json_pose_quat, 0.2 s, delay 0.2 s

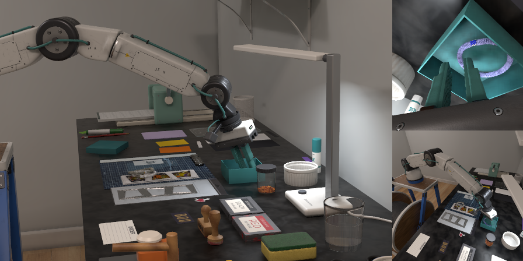R 21 -900 36, 0 -36 -93, 65 71 -28, 17. Camera -1642 -454 519, 96 -18 -22, -19 -98 -3
{"arm": {"position": [0.021, -0.900, 0.036], "rotation": [0.063, 0.338, 0.923, -0.172], "gripper": 0.017}}

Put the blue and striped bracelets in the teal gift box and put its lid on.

{"arm": {"position": [0.030, -0.872, 0.087], "rotation": [0.061, 0.397, 0.902, -0.160]}}
